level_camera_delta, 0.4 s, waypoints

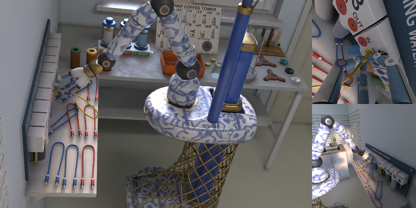R -264 1063 1458, -75 66 -8, -42 -37 83, 8, tips 0 -11 147, 15 8 143, -8 3 146. Base. Camera 1253, 9 59 80, 99 -14 0

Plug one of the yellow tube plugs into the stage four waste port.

R505505500500500499499t500521488i479489489m524488482 B500500500
